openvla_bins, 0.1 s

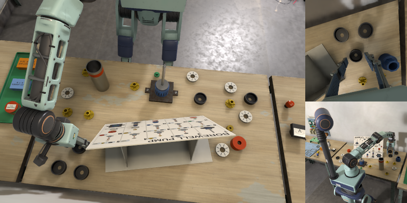R -281 157 730, -1 39 92, -99 -10 3, 65. Base. Camera 784, 1 -40 -92

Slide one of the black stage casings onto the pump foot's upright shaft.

128 130 132 128 128 128 120 128 128 128
